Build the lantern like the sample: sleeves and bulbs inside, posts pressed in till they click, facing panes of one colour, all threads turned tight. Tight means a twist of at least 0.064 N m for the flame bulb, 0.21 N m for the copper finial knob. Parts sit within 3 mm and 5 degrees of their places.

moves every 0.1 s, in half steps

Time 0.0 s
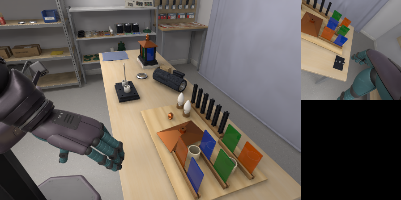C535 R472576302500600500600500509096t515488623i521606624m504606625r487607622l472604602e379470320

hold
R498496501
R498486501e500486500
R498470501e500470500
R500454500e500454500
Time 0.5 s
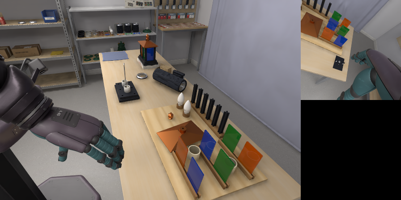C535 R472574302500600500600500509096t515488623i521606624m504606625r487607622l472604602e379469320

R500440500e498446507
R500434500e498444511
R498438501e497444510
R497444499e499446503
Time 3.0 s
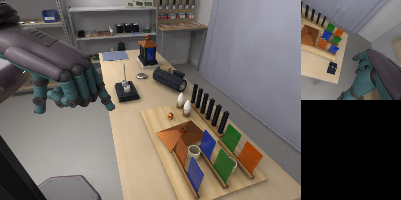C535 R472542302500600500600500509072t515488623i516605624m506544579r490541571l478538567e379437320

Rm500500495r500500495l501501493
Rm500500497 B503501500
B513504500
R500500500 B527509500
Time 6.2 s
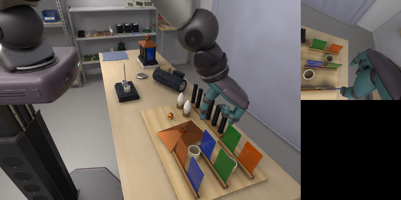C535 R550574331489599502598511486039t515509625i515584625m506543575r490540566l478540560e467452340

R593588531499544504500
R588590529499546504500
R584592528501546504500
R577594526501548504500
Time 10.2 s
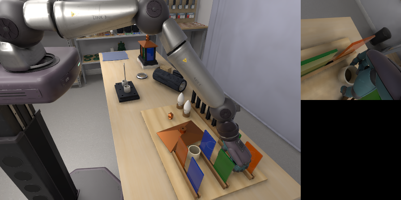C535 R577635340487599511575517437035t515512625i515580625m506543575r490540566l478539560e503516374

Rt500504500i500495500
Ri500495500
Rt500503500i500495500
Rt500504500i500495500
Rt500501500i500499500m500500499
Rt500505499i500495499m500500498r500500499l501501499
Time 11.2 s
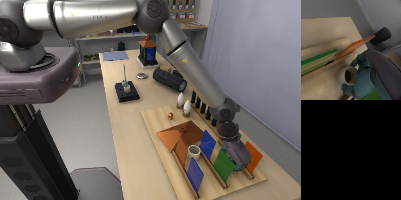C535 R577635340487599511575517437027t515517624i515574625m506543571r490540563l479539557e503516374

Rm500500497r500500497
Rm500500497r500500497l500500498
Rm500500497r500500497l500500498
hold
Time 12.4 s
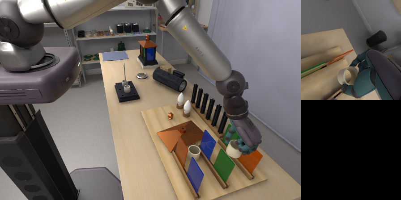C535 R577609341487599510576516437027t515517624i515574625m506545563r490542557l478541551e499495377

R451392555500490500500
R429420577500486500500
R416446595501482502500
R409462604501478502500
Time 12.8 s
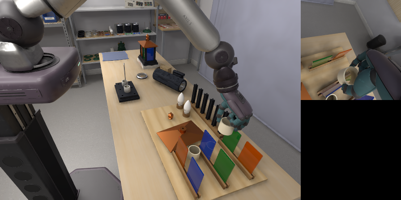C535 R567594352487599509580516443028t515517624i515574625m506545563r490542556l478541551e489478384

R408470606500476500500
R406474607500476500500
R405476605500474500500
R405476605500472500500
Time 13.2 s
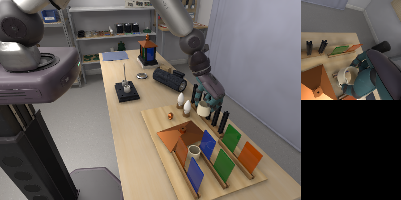C535 R553590368486599508587516453028t515517624i515574625m506545563r490542556l478541551e478467393

R405478605500470500500
R406478607501470502500
R406478607501468502500
R408476606500466500500
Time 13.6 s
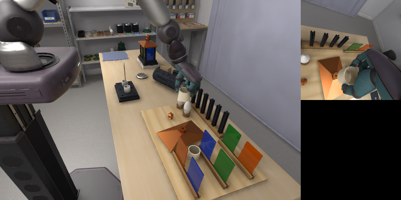C535 R536586389485599505594516471028t515517624i515574625m506545563r490542556l478541551e465459400

R405476605500464500500
R405476605502464499500
R405476605503462501500
R406476607503460501500
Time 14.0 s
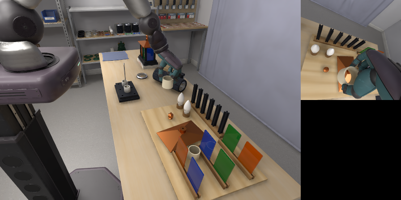C535 R520582407485599501598515491028t515517624i515574625m506545563r490542556l478541551e451453404

R408476606500458500500
R406476607500458500500
R405476605500458500500
R405476605500458500500
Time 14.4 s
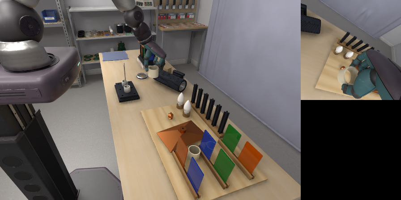C535 R505578425485599498598515515028t515517624i515574625m506545563r490542556l478541551e438449406

R405476605500456500500
R406476607500456500500
R406476607503456501500
R405476605503458501500
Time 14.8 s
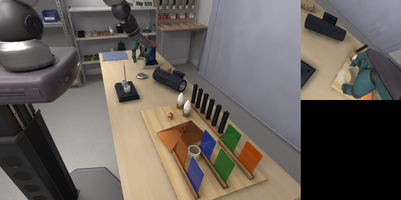C535 R489574443486599494591515540028t515517624i515574625m506545563r490542556l478541551e428447407

R405478605503458501500
R404480607502458499500
R411498598500462500500
R424528586500466500500
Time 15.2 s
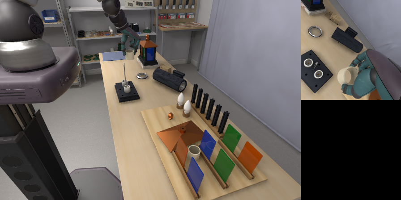C535 R473571461488599491578515560028t515517624i515574625m506545563r490542556l478541551e421447407

R445550561500476500500
R468558535
R484544514503494501500
R494524502
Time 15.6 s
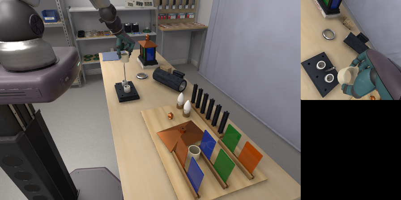C535 R466580469489599489571515568028t515517624i515574625m506545563r490542556l478541551e421452415

hold
hold
R499500498
hold
hold
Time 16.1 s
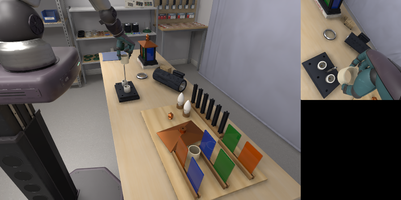C535 R466581469489599490571515569028t515517624i515574625m506545563r490542556l478541551e422453415

hold
hold
R501498496
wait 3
R499516496499500498500
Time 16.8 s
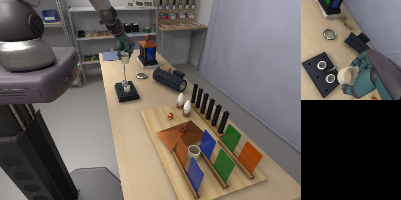C535 R466581469489599490571515569028t515517624i515574625m506545563r490542556l478541551e423452415

R498536494
R498566494
R499588496501500497500
R499608496
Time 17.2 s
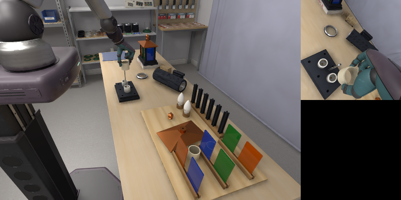C535 R466593469490599490571514569028t515517624i515574625m506545563r490542556l478541551e424458422

R499616498
R499614498
R499606496
R499582496
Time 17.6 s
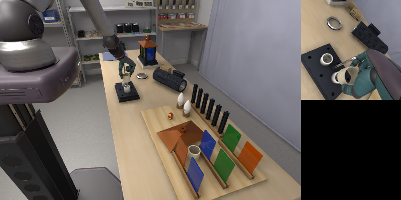C535 R466610469490599490571514569028t515517624i515574625m506545563r490542556l478541551e427473433

R499558496
R499532498
hold
hold
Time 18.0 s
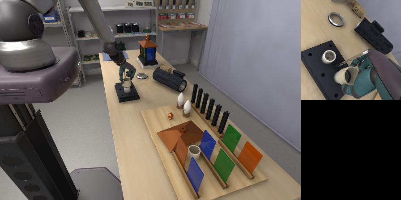C535 R466617469490599490571514569028t515517624i515574625m506545563r490542556l478541551e428479437

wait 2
R499500498
R499506498
R499510498501500502500
R497512499
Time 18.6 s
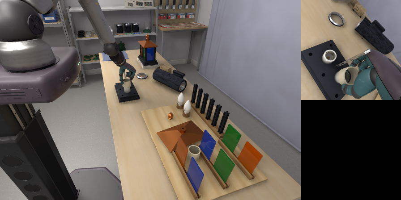C535 R466619469490599490571514569028t515517624i515574625m506545563r490542556l478541551e428480437

R499512498
R497512499
R499512498
R499514496
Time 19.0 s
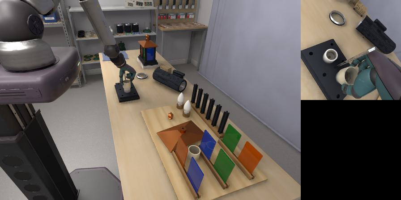C535 R466621469489599490571514569028t515517624i515574625m506545563r490542556l478541551e430482438

R499514496
R499514498
R499512498
R499512498
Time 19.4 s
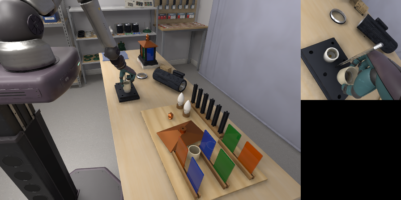C535 R466624469489599490571514569028t515517624i515574625m506545563r490542556l478541551e430484439

R499514498
R499514498
R499514498
R499512498
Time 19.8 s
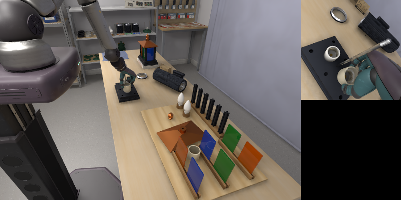C535 R466626469489599490571514569028t515517624i515574625m506545563r490542556l478541551e430487440

R497512499
R497512499
R497514499
R499512498
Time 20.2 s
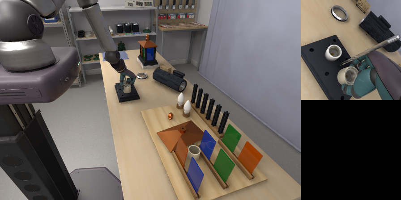C535 R466629469489599490571514569028t515517624i515574625m506545563r490542556l478541551e430489441

hold
hold
R499498496
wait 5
Rt500506499i500494499
Rt500501500i500499500
Rt500498500i500502500
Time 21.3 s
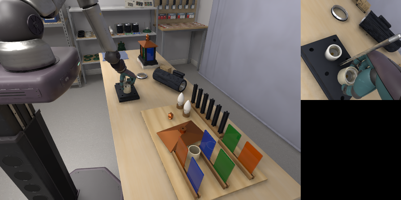C535 R466629469489599490571514569029t515516624i515574625m506545563r490542556l478541551e431489441

Rt500496500i500504500
Rt500495500i500507500m500499503r500499502l500499501
Rm500498507r500499504l501497503
Rt500499500m500498508l500498505
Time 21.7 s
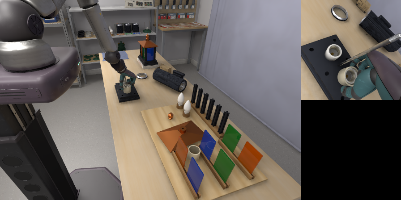C535 R466629469489599490571514569036t515511624i515581625m506543568r490541559l479539553e431489441

Rm500500506r500499506
R499488498m500500504l500500502
R499468498m500500503r500500504l501500502
R499438498t500498500i500503500m500500502r500500502
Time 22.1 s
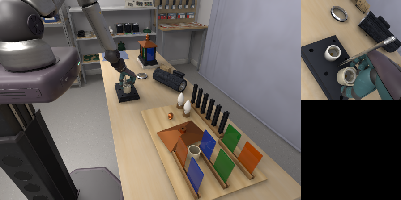C535 R466626469489599490571514569036t515511624i515582625m506543574r490540565l479539557e430488441

R499406498r500500502l500500502
R508384493500496500500i500502500l500500502
R523376486500492500500
R550394472498482501500
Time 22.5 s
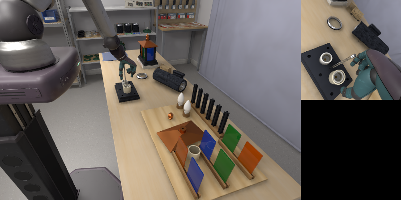C535 R468608468490599490569514571039t515510624i515584625m506543574r490540566l479539559e430473432

R578428456498472501500l500500501
R600462440498462501500
R608484433500458500500
R607494429501458502500
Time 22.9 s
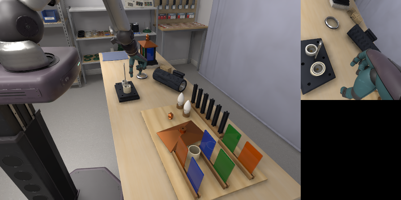C535 R484601458492599487553515584040t515509624i515584625m506543574r490540566l478539560e454464416

R600498427501458502500
R595498427500460500500
R592498424500460500500
R591498422502460499500
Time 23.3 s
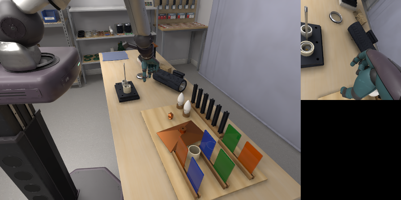C535 R500601446495599484531517594040t515509624i515584625m506543574r490540566l478539560e480468389

R591498415502458499500e607590283
R591498409502456499500e580606286
R589496403502454499500e554616301
R585496398501452502500e530614324
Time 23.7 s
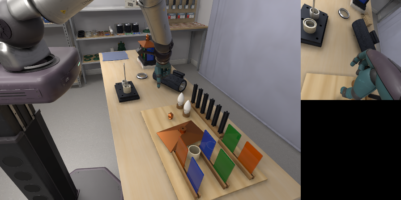C535 R515601431499599484506516599040t515509624i515584625m506543574r490540566l478539560e496484354

R582498393500452500500e511602354
R574500390500452500500
R567500388500452500500
R563500387500452500500
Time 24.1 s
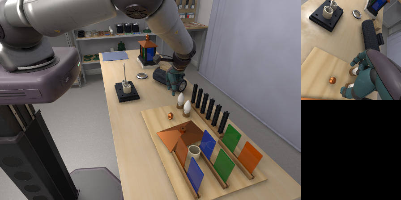C535 R529601413504599484478516596040t515509624i515584625m506543574r490540566l478539560e497499332

R557500385500452500500
R554500382500452500500
R548500377498450501500
R543500375498450501500e488534466
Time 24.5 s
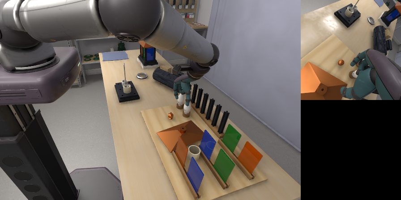C535 R538601393508599486452516586040t515509624i515584625m506543574r490540566l478539560e494507323

R538500372498450501500e490534470
R533502370500452500500
R528504367499452498500
R523508365499452498500
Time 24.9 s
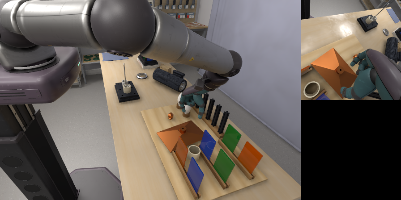C535 R544602371512599489430516570040t515509624i515584625m506543574r490540566l478539560e492512317

R518528375497456499500
R512560394498464501500
R506590426498474501500
R502610457e506574513
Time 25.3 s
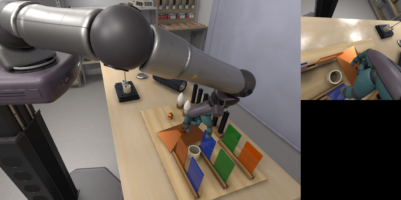C535 R547613354514599491418516554040t515509624i515584625m506543574r490540566l478539560e492518315

R500604483e508574518
R498584494
R497554499
hold
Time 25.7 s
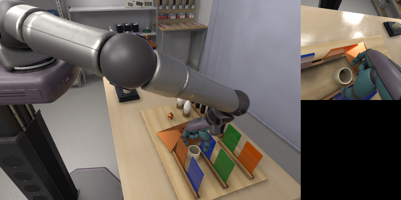C535 R547626353514599491417517553040t515509624i515584625m506543574r490540566l478539560e493528318

hold
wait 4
R499498503
hold
hold
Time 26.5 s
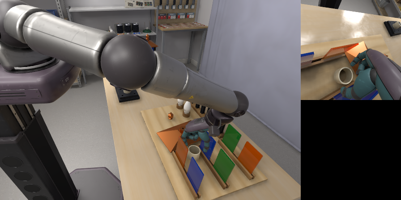C535 R547627353514599491417517553040t515509624i515584625m506543574r490540566l478539560e493529318

hold
R496514501500498500500
R496530501
R496540499
R497538499502500499500
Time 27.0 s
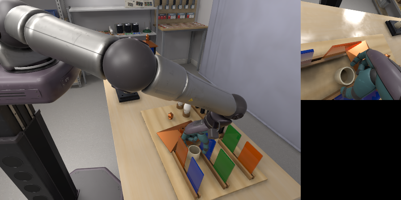C535 R547631354514599491416517552040t515509624i515584625m506543574r490540566l478539560e493531320

R497526499
hold
hold
Rt500505500i500495500
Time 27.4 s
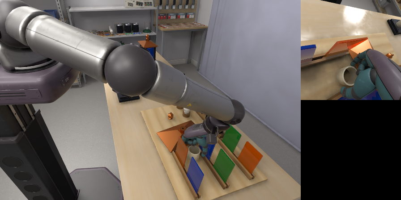C535 R547634353514599492417517553040t515509624i515584625m506543574r490540566l478539560e493534320

hold
Rt500505500i500495500
Rt500504500i500495500
Rt500503500i500495500
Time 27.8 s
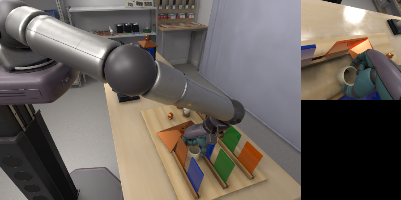C535 R547634353514599492417517553031t515515624i515578625m506543574r490540566l478539560e493534320

Rt500503500i500495500
Rt500499500i500499500
Rt501504500i501496500r500500499
Rt501508499i501492499m500500497r500500497l501501498
Rt501512499i501489498
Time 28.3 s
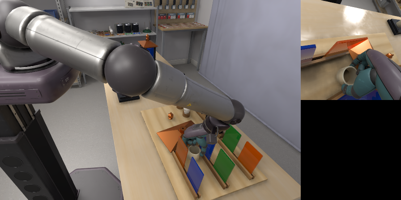C535 R547634353514599492417517553028t515516624i515575625m506544572r490540564l479539559e493534320

Rm500500497r500500497l501500497
Rt501513498i501488498m500500497r500500497l501500498
Rm500500497r500500497l500500498
Rm500500497r500500497l500500498
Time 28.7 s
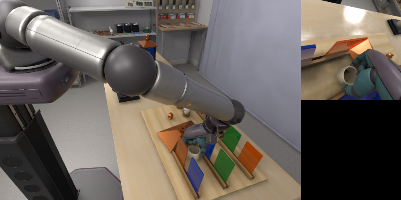C535 R547634353514599492417517553027t515517624i515574625m506544569r490540561l479540556e493534320

Rm500500497r500500497l500500498
hold
Rm500500497r500501497l500501498
R498488501
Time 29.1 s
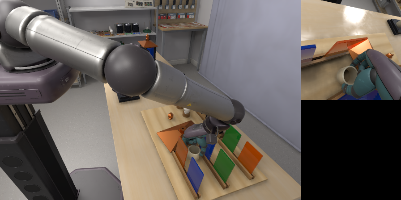C535 R547634353514599492417517553026t515518624i515575625m506544565r490540558l479540553e493534320

R498466501
R497434499t500511499m500501498r499501499l500501498
R497402499e493438475
R498378501e488426470
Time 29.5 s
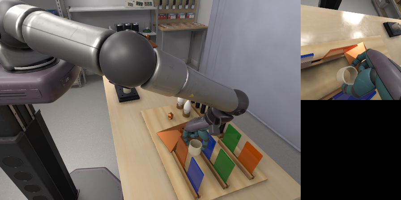C535 R547623353515599492417517553027t515517624i515574625m506545563r490541556l478541551e493527318

R499362503t501512498r500502499e487420475
R496362518500496500500e491422486
R492372545500490500500
R484398577501484502500
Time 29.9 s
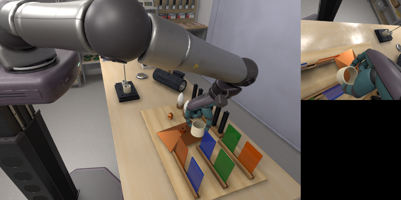C535 R546603356515599492416517551027t515517624i515574625m506545563r490543556l478541551e491514314

R480428608501478502500
R472454628499476503500
R469468636498474501500e532486567
R463474638500474500500
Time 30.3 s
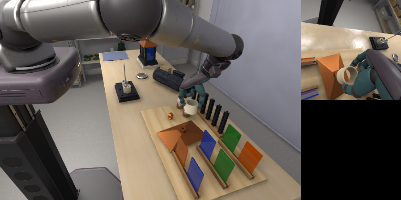C535 R542592379515599494409517537027t515517624i515574625m506545563r490543556l478541551e495507323

R459476637500474500500
R454478635500474500500
R449478634502474499500
R444478632502476499500e521494579
